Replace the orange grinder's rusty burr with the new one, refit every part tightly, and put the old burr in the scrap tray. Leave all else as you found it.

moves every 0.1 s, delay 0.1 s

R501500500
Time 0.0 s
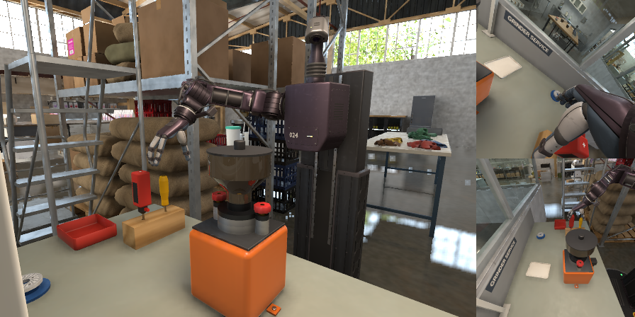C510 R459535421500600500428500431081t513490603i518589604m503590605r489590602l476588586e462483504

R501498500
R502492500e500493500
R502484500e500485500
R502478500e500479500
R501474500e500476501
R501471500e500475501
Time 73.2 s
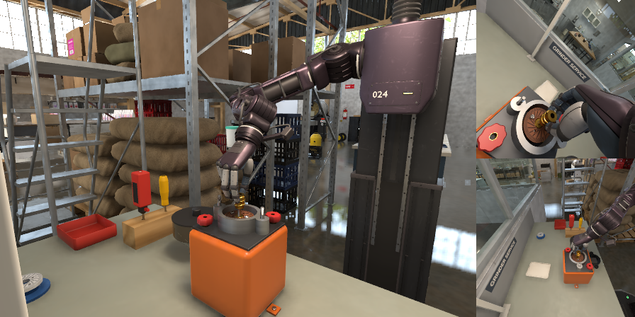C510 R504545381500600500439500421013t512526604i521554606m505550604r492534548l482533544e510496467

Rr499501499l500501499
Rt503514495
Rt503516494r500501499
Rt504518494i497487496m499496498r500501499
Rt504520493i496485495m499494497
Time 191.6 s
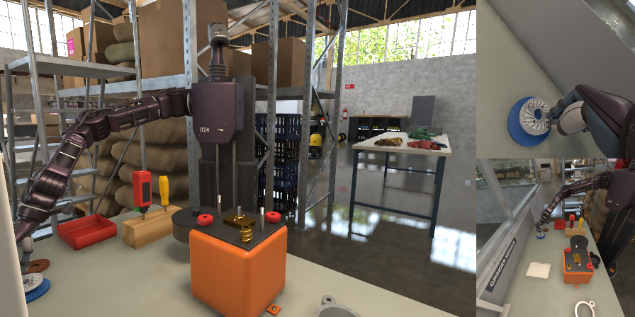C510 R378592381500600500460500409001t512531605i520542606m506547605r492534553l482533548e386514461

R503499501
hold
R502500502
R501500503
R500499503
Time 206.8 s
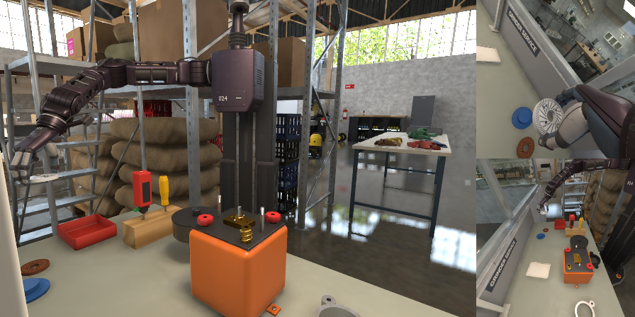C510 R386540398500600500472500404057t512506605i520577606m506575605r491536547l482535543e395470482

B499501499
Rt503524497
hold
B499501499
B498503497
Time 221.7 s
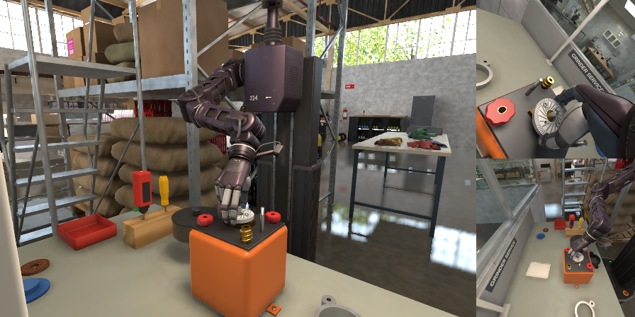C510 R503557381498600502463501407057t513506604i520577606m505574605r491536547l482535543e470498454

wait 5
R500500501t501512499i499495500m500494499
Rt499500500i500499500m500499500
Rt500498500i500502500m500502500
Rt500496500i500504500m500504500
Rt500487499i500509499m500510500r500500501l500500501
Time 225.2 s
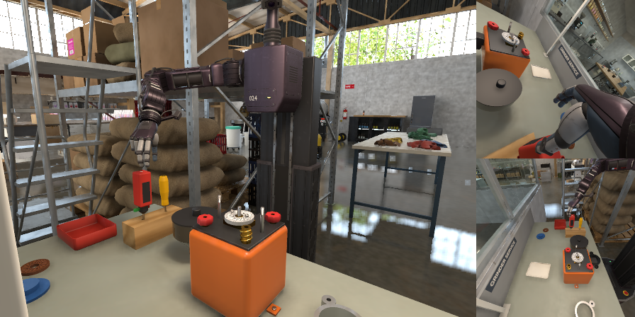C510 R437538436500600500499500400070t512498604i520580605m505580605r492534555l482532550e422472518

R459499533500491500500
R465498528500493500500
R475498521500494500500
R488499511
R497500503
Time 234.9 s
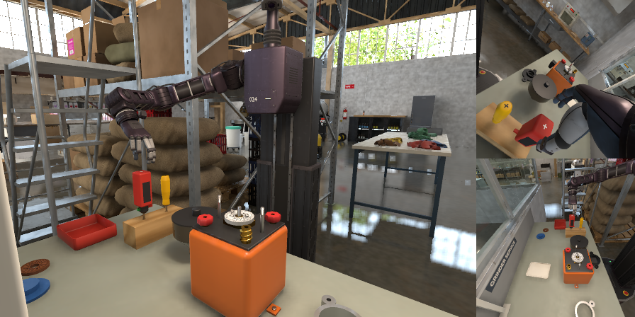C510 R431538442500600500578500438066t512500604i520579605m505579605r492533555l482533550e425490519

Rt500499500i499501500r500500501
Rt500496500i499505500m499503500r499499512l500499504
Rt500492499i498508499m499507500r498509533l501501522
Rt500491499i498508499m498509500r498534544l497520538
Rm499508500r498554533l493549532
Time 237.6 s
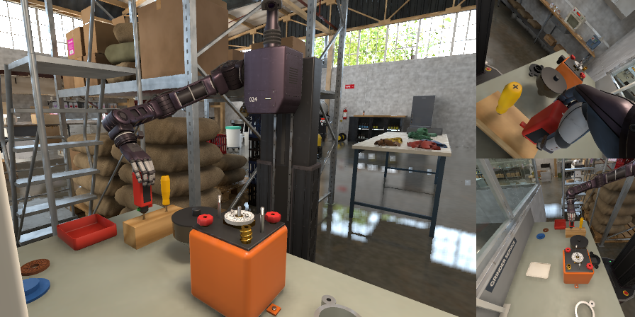C510 R430556441501600500583500444062t513502605i517576605m504577605r490577602l477577591e429498513

hold
R501500500500500500500
Rt500505500i500494500m500494500r500494500l500496501
R501499500t500511500i500488500m500488500r500488500l500489501
Rt500511500i500489500m500488500r500488500l500486501
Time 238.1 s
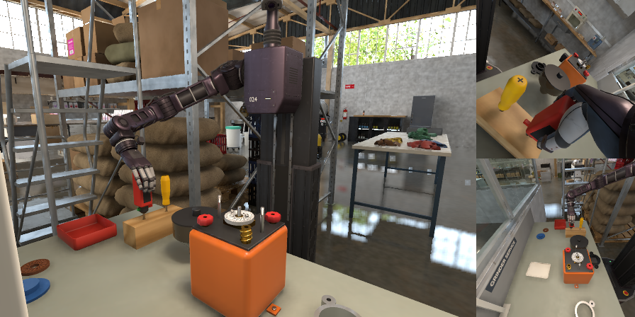C510 R430559441500600500583500444057t513504605i517573605m504574605r490574602l477575591e430500512

Rt500510500i500488500m500488500r500488500l500488500
Rt500502500i500495500m500495500r500495500l500496500
Rt500499500i500499500m499500500r500494500l500496500
Rt501517497i500493498m500497499r500498500
Rt503534490i500485496m500492497r500497499
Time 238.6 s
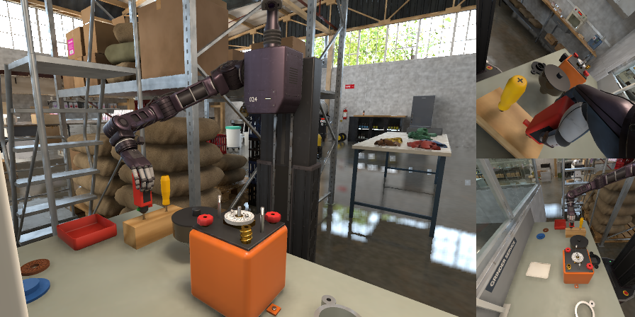C510 R430559441500600500583500444040t513510605i517563606m503563606r490561602l476561592e430500512

Rt504543483i500477493m500488496r500493498
hold
Rt503542482i499473491m500485495l500497500
hold
hold
R501484500t503541483m501486496
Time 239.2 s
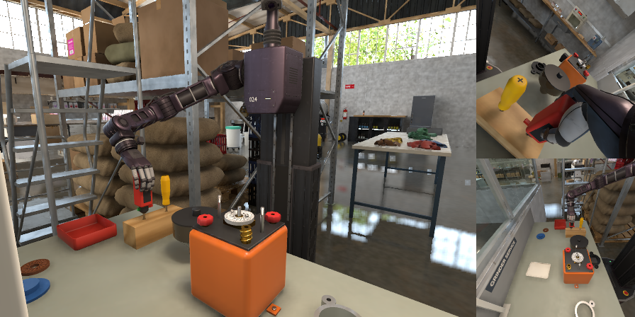C510 R430559441500600500583500444036t514514605i518562605m503562605r489561602l476558592e430500512

R501468500t502539485i499477493m501487496
R501454500t501535488i499479494m501489497e490476508
R502446500t500530490i499482495m500490497r501494499e488468506
R502443500t499527492i500484496m500491497r501495499e488463505
R502443500t499525494m500492498e490462504
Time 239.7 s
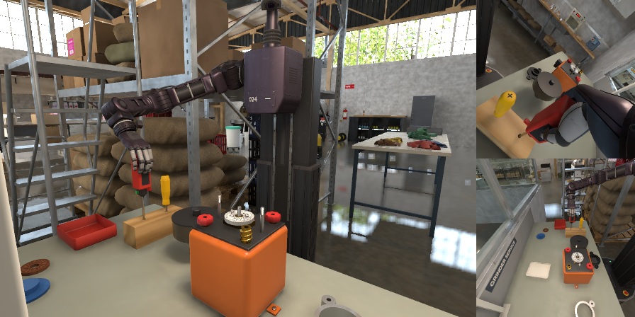C510 R430542441500600500583500444036t514514605i517562605m503562605r489561602l476557592e426491515

R502444500t500529492i500482496m501491498e492461503
R504445498500502500500t501539485i499477493m501488496r501493498e494461501
R512448494500506500500t502541484e497470503
R522453489500511500500t503543483i499475492m500485496l501497500e499480501
R534466482500517500500t503543482i500474491e499483498
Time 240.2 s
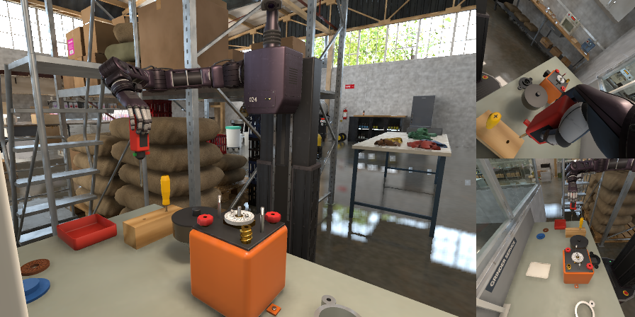C510 R432514440500600500581500441036t513513605i517561605m504561605r490561602l476557592e422471516

R544479477500522500500
R548490475500525499500t502541485i499477493m501487496r501494499l500499500
R550495474499526499500t501536488i498480494m501488496r500495499
R550499474500526500500t500531492i498483496m500490497r500497499
R550498473500526500500t500523495i500486497m500492498
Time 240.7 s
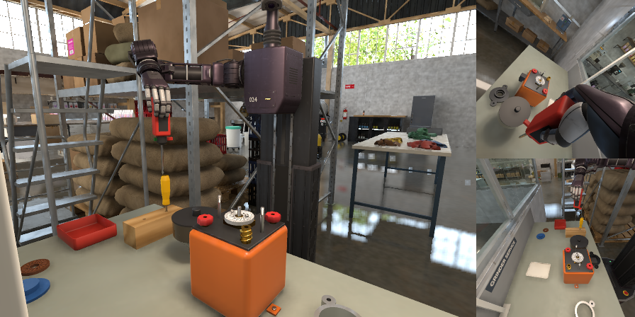C510 R453504428500600500552500414036t513512605i517561606m504561606r490561602l477554592e422464510

R550498473499526500500t499518497i500489498m500493498r501498500
R551498474499527499500t499515497i500491498m500494498r501499500
R550498474499527499500t500519497i499490498r500497500
R549498474500526500500t501528493i499485496m500491497r500496499e531484441
R550499474500525500500t503540486i499479493m500488496r500494499e541471441
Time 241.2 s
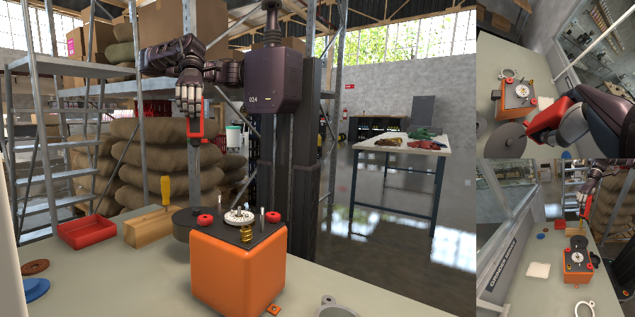C510 R479503414500600500506500400037t512511605i517561606m503561606r490561602l477554592e429460485

R550499473499524500500t505547480i500475491m501486495r501493498e550464445
R548503472499518500500i500474491m501485495e554468452
R545506472500511500500r501493498e550484461
R536508476t504543483i498476492m500486495e539500471
R526506482t503537488i499479494m500488496r500494499e525511480
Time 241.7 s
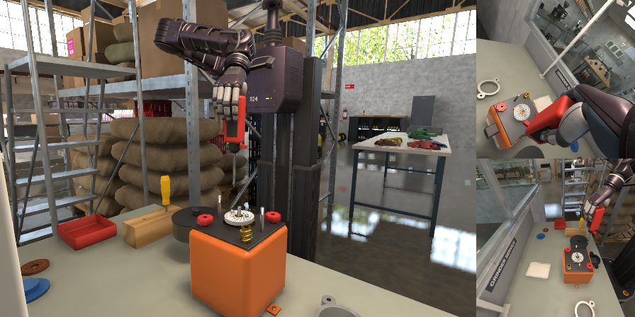C510 R504505399499600500471500404036t512513605i518561606m504561606r490561602l477554592e455446457

R514503490t501529493i500484496m500490497r500497499
R505500497499500499500t500522496i500487497m500492498
Rt500518497i499489498m500493498r500498500
Rt499515498i499491498m500495498r500499500
Rt500517497m500494498r501498500
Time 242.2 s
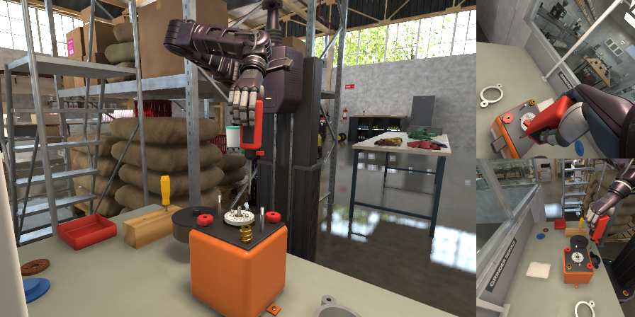C510 R511507394500600500470500405037t513511605i517561606m503561606r489560602l477554592e462449452

Rt501526495i500487497m500492498r501496499
Rt503538488i500480494m501489497r501495499
Rt505547480i500475491m501486495r500493498
Ri499474491
Rt504545481i499475491
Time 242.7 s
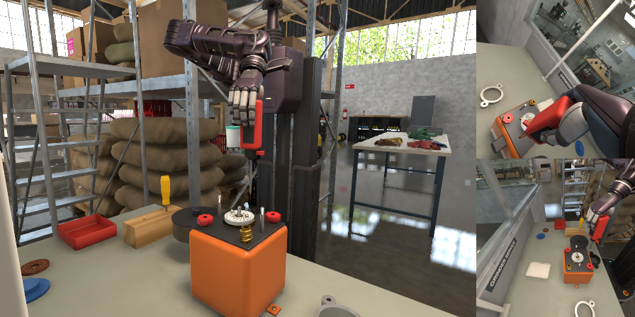C510 R511507394500600500470500405036t513512605i518560606m504561606r490560602l477554592e461449452

Rt503542484i499477492r501494499
Rt501535489i500480494m500488496r501495499
Rt500527493i499484496m500491497r501497499
R501498502t499521496i500488497m500493498
Rt499517497i501490498m501494498r500498500
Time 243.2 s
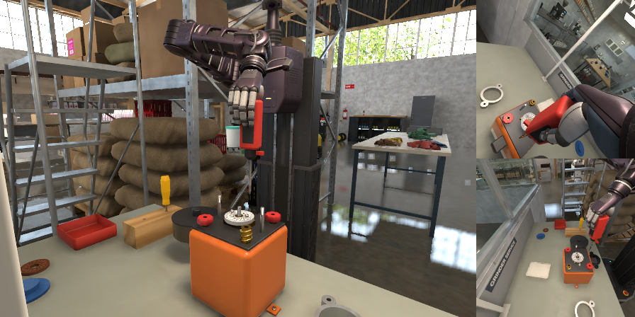C510 R511507394500600500470500405036t513512605i517561606m503561606r490560602l477554592e461449452

Rt498514498i501492498m501495498r500499500
Rt499516497i500491498
Rt500525495i499487497m500492498r500497499
R496499496t503538488i499480494m500488496r500495499
R489500488t505548480i499475491m500485495r500493498e499499501
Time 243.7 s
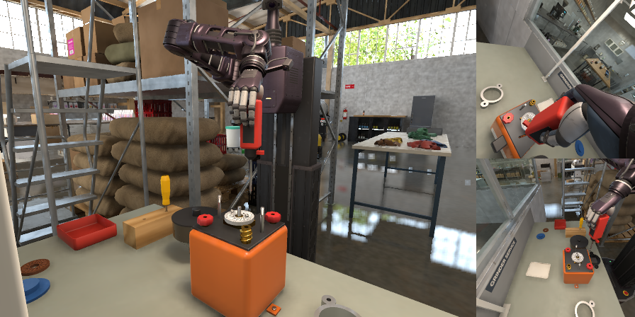C510 R511507394500600500470500405037t512511605i517560606m504561606r490561602l477554592e461449452

R482501480i500474491e498501501
R479501476e499502500
R482504479t504544483i500476492m501486495
R488509487t502538487i498479493m501488496r501495499
R494510494t501530492i499484496m500490497r501497500
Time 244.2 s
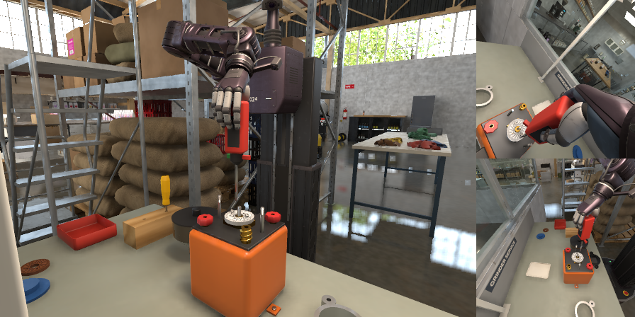C510 R502509384500600500470500405036t513512605i518560606m503560606r489560602l477554592e460451452

Rt500523495i500487497m500492497r501498500
Rt500518497i500490498m500493498
Rt499515498i500491498m500494498
hold
R501501500t500523495i500488497m500493497r500497499
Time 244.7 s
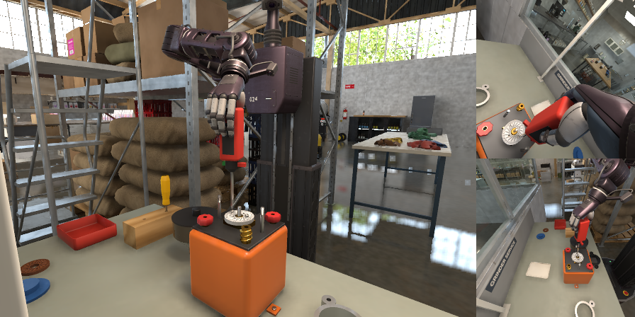C510 R501512382500600500470500405037t513511605i517561606m503561606r490560603l477554592e460453452

R501505500t502535490i499483495m501490497r500496499
R502507501t505547481i499476492m501486495r500494499
R502508502t505547480i499475491
R501510501t505547480m500485495r501493498
Rt504545481
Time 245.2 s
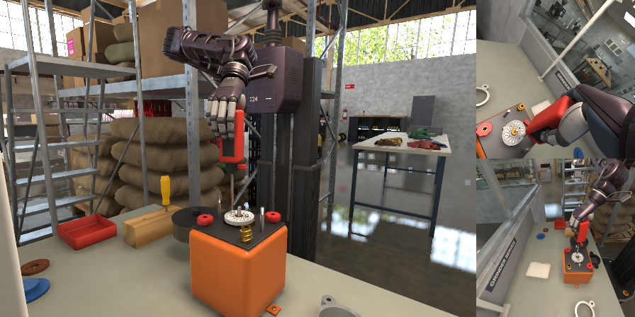C510 R501513382500600499470499405036t513512605i517560606m504560605r489560602l477554592e460454452

R500510500t503541484i501477492m500487495r501494499e499510499
Rt502536488i502480494m501489497r500496499
Rt501528493i502485496m501492498r500497500
Rt501525494i501487497r500498500
Rt501525495
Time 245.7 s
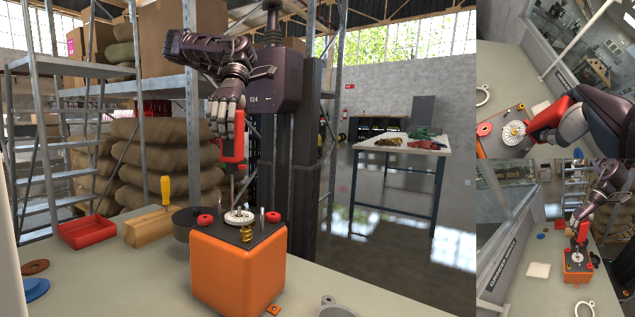C510 R501513382500600499470499405036t514512605i518560605m503560605r489559602l477554592e460456452

Rt501528493i499485496r500496499
Rt503537489i499481495m500489497r501495499
Rt504545482i499476492m500487496r501494499
Rt504546480i499475491m500486495
R501509501t504547480i499474491
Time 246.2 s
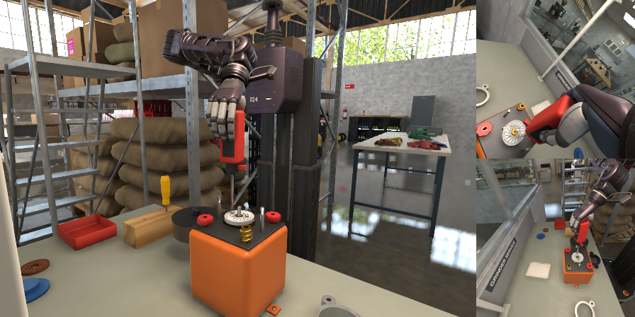C510 R501513382500600499470499405036t514512604i518560605m503560605r490559602l477554592e460456452

hold
Rt503545482i501475492m501486496
Rt502541484i502477492m501487496
Rt501538487i502479494m501489497
R500508500t500533490i501482495m501490497r500496499
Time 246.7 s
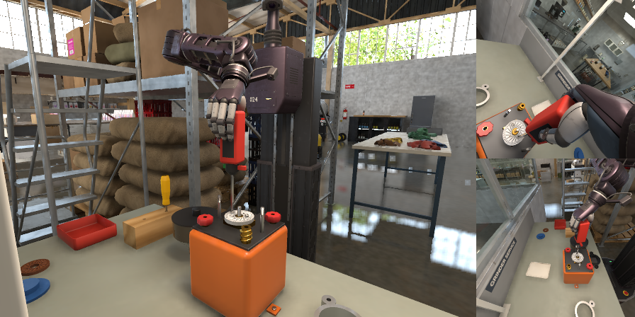C510 R501514382500600499470499405035t515512604i516561605m502560605r490559602l477554592e460456452

Rt499531492i500483496m501491498
Rt499530492
hold
R501508501r501496499
Rt501534490i500481495m500490497
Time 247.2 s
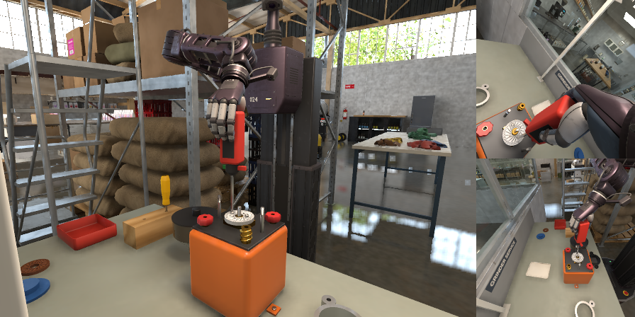C510 R501514382500600499470499405036t514512605i517561606m503560605r489559602l477554592e460456452

Rt501538488i500479494m500489497r501495499
R500508500t502539487m500488497
hold
Rt502538487
Rt505537488i498481494
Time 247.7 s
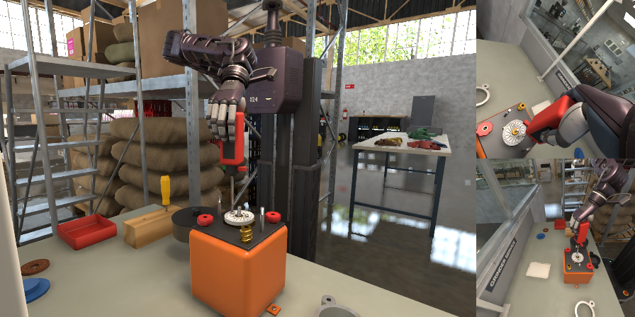C510 R501514382500600499470499404036t511512604i518560606m503561606r489560603l477554592e460456452

Rt510534490i498484495m500488496
Rt515531493i498488497m500489497r500493498
Rt519530494i499490498m499490497
Rt520530494m499489497
R499504501t521530493r500494498
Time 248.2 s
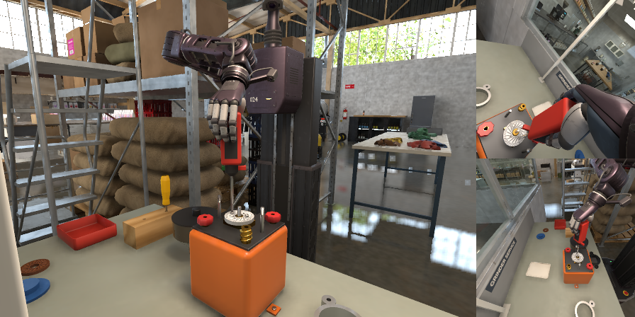C510 R501514382500600498472499404036t503511603i518558605m504562606r489563603l477554592e459457452

R499500501
R500498501502502501500t520531493i498488497
R500497501501500501500t521534490i498486496m499487496
R501496501501497500500t521535490
R501496501501494500500t520534490
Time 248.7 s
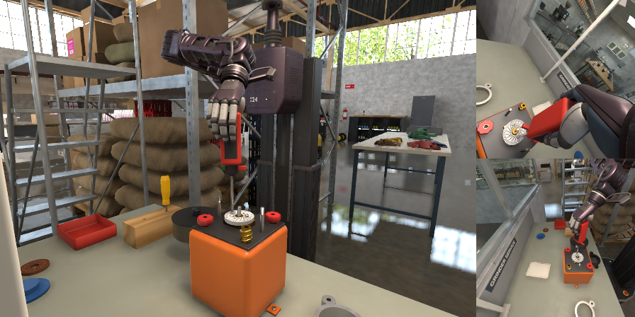C510 R501514382500600499475499403036t506511604i518558606m504562606r489562602l477554592e459456452

R502495502500491500500
R502495502500490500500t517533491i498486496m499488496r501496499
R503495502500491500500
R503495502500491501500t514530492i499486496m499489497
R503495502500492500500t512529493
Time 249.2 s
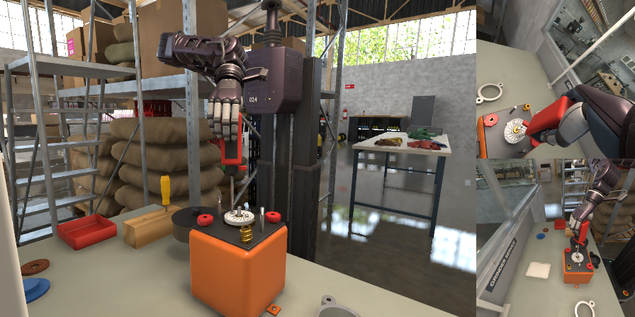C510 R501514382500600500494500400037t513512605i517560606m504561606r489560602l477554592e456457454

Rt510528493i499485496
R502495501t509526493
Rt508525494i499486496m500491497
Rt507524495i499487497r501499500
R502495501500500501500t507523495
R502495502500498501500
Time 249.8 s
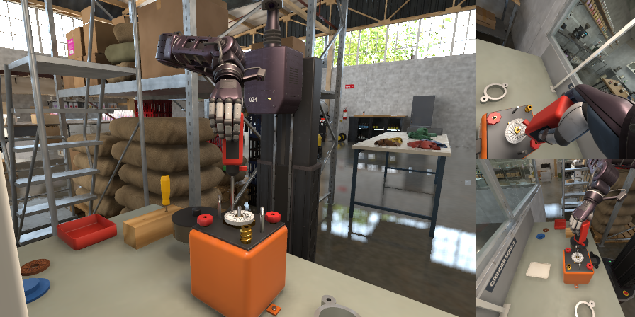C510 R501514382500600500501500400037t515512605i517561606m503561606r489560602l477554592e455457455

R502495502500496500500
R502495502500495500500t506528493i500484496m500490496r500498500
R501495502500496500500t505531491i500482495m500489496r500497500e499496501
Rt504532491e500494501
Rr501497499
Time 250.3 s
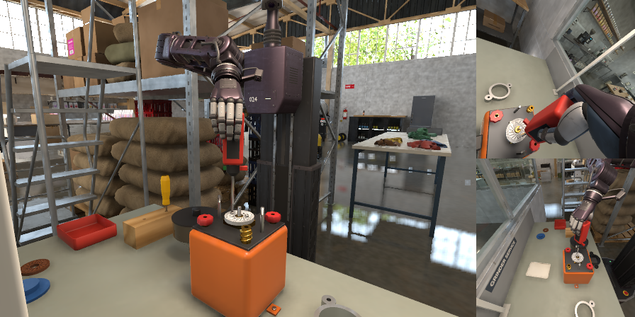C510 R501514382500600500509500400036t517512605i517561606m503560606r489559602l477554592e454457455

Rt503531491r501497499
Rt502530491
R502495501500499500500t501527493i500484496m500491497r501498500
R502496502500497500500t501525494i500485496
R502496502500495500500t501524494
R501498502501495500500t499523494i500485496m501492497
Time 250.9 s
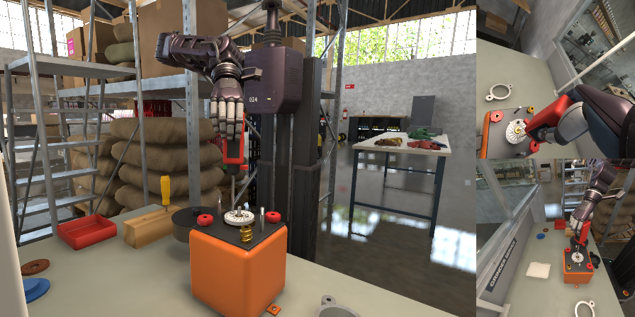C510 R502513382500600499511499401036t518512605i517561606m502560606r490558602l477554592e454457456

R500500501501496500500t498524494
Rt497529492i500483495m501491496r500498499
R501499501t498537488i500479494m501489496r500497499
Rt499540486i500477493m501488496r500496499
Rt499541484i500477492m501488495
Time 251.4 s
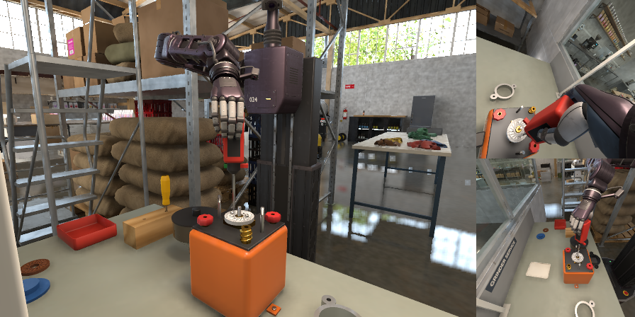C510 R502513383500600500517500401036t518512605i517561606m503559605r490558602l477554592e453457456

R501496501500502500500t498540486i500477493
R501490500500506500500t497536488i500479494m501488496r501497499
R501487500500512500500t497533490i501481495m501489496
R500489500500516501500t496528493i501484496m501491497r501498500
R500492500500519501500t496522495i501487497m500492497r500499500
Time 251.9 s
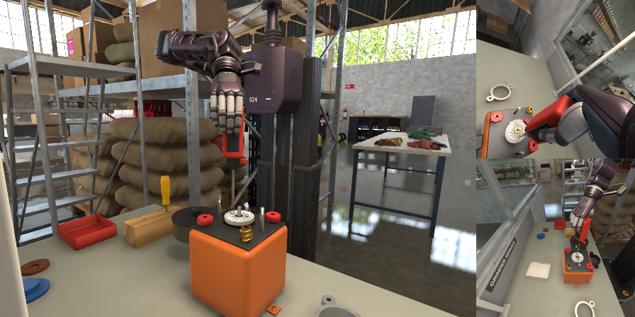C510 R501510383501600500507500400036t516512605i516561606m503560605r490559602l477554592e454455456

R500493499500520500500t496520496i500488497m500493497
R503493501500518500500t497519497i500489498m500493498
R509494504500516500500t498524495i500487497m501492497r501497499
R517497508500511501500t501533490i500483495m501489496r501496499e512502492
R526500512500505501500t503541486i499479493m501487495r501495499e511507492
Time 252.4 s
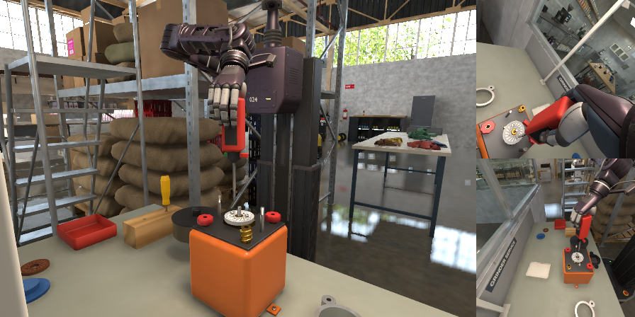C510 R502507383500600500474500403037t513511605i517560606m503560605r490560602l477554592e460452453

R530501514t504546481i499476491m500485494e513503492
R529501514t504547480i500475491r500494499
R522500511t503545482i501476492
R511500506t502541485i501478493m501486495r500495499
Rt501535489i500481494m501488496
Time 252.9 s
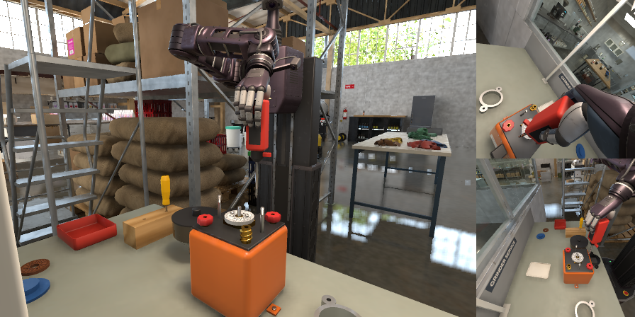C510 R515508389500600500470500405036t513512605i517560606m502560605r490560602l477554592e466453449

Rt500527493i500486496m501491497r501497499
Rt500521496i500489498m501492498
Rt500517497i501491498m501493498r501498500
Rt499514498i501492499m501494498r500499500
Rt499520497i500489498m501493498r500498500
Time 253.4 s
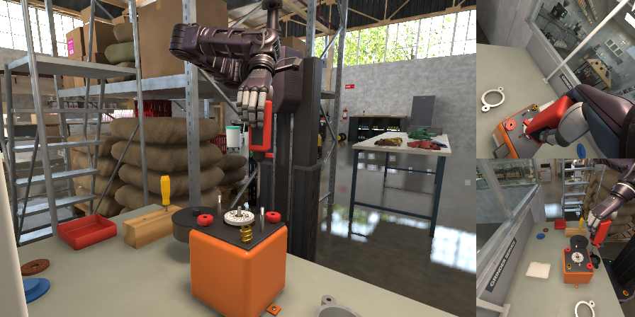C510 R516508389500600500470500405037t514511605i516561606m503560606r490560602l477554592e466453449

Rt500530493i500484496m501490497r500496499
Rt503543484i500477492m500486495r500494499
Rt504547480i500474491m500484494
Ri500475491r500494498
Rt503543482i499476491m501485494
